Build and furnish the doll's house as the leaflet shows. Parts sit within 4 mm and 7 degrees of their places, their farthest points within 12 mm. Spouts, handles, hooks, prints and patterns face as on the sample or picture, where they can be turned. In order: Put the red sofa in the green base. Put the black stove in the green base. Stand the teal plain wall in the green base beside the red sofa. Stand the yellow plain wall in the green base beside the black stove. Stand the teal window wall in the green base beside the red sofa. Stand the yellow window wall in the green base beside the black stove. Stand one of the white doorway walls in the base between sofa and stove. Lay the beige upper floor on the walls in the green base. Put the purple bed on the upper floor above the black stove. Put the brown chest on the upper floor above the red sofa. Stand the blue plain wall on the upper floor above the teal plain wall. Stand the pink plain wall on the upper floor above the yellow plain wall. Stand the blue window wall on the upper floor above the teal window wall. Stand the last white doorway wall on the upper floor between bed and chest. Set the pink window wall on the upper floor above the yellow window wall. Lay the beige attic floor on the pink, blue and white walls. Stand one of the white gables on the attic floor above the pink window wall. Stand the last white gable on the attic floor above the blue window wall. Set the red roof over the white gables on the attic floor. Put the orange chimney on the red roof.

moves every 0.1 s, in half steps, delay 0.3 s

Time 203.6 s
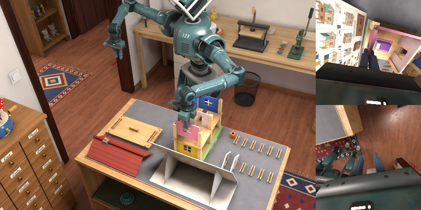C541 R416788710500600500413500550030e437727781 L519797542501600499550500587005e584744580

L499510498
hold
hold
hold
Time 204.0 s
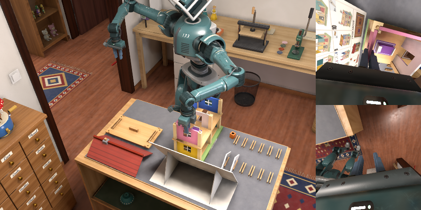C541 R416788710500600500413500550030e437727781 L519803542500600499550500587005e584746580

L499500498500500500519
hold
hold
hold
hold
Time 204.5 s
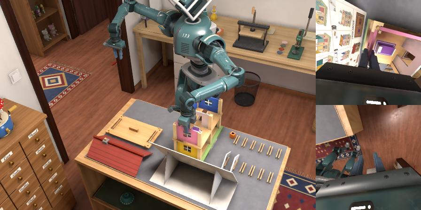C541 R416788710500600500413500550030e437727781 L519803542500600499550501587011e584746580

hold
L501492502
L501480502
L500464500
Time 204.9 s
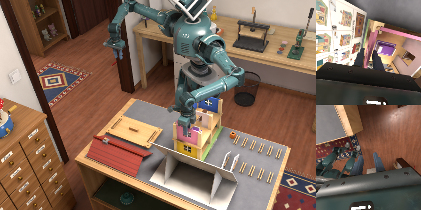C541 R416788710500600500413500550030e437727781 L518803542500600499550500587024e584746580

L500446500e494484499
L487440510500500500508e490476500
L470448523
L449462538
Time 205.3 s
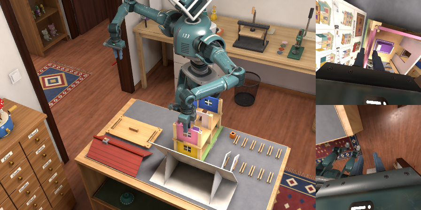C541 R416788710500600500413500550030e437727781 L519798542500600499550500587024e584745580

L428474551
L418484561
L417490562
L415498560
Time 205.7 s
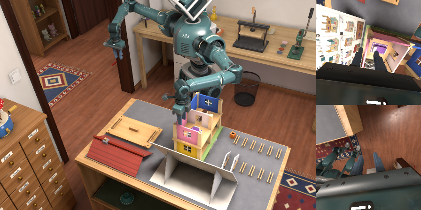C541 R416788710500600500413500550030e437727781 L510787548500600499550501587032e580741580

L417510559
L417522559500500500500
L420534557e430490507
L422544553
